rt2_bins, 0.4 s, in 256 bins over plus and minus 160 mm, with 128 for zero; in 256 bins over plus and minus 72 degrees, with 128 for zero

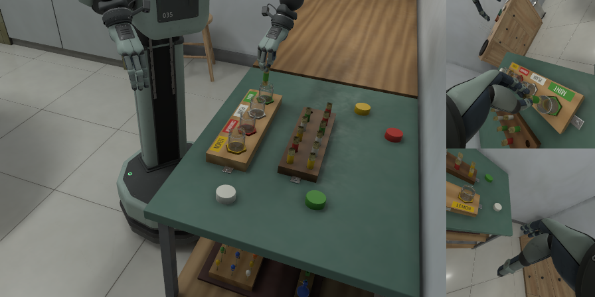R 492 -264 232, 0 0 -100, 100 0 0, 81, tips 13 -10 103, 18 89 104, 3 90 105, -11 90 102. L 443 141 147, 0 4 -100, -41 91 4, 10, tips 13 -26 105, 20 -47 106, 5 -50 106, -9 -35 51. Base. Camera 1320 -500 667, -69 39 -61, 48 88 3

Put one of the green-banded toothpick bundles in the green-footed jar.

0 128 127 128 128 128 128 0 128 128 128 128 128 128 128 128 128 128 128 128 127 128 98 123 127 128 255 128 128 128 128 128 128 128 128 128 128 128 128 128 128 128
